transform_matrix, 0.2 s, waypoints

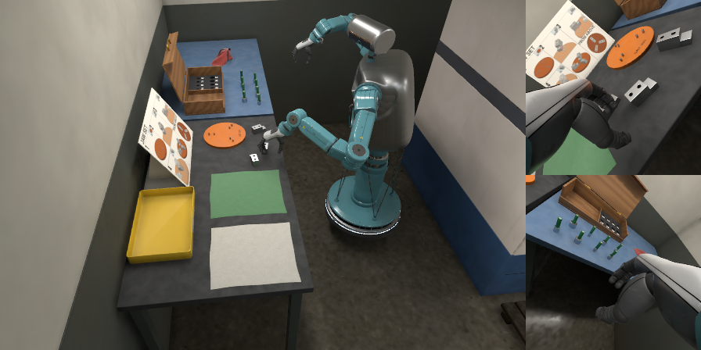R 499 -228 169, 0 0 -100, 100 0 0, 52, tips 15 13 124, 21 80 125, 4 80 125. L 475 463 57, 0 0 -100, -99 -13 0, 52, tips 15 -13 124, 21 -80 125, 4 -80 125. Base. Camera 117 1716 1089, 23 -70 -67, -96 -30 -1
right matrix: 0.001 1.000 0.000 0.499 1.000 -0.001 0.001 -0.228 0.001 0.000 -1.000 0.169; gripper: 0.052; thumb: 0.015 0.013 0.124; index: 0.021 0.080 0.125; middle: 0.004 0.080 0.125
left matrix: 0.133 -0.991 0.003 0.475 -0.991 -0.133 -0.002 0.463 0.003 -0.003 -1.000 0.057; gripper: 0.052; thumb: 0.015 -0.013 0.124; index: 0.021 -0.080 0.125; middle: 0.004 -0.080 0.125
base: 0.000 0.000 0.000

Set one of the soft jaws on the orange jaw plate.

right matrix: 0.001 1.000 0.000 0.499 1.000 -0.001 0.001 -0.229 0.001 0.000 -1.000 0.170
left matrix: 0.211 -0.977 -0.003 0.520 -0.977 -0.211 -0.003 0.420 0.002 0.003 -1.000 0.057; thumb: 0.015 -0.014 0.124
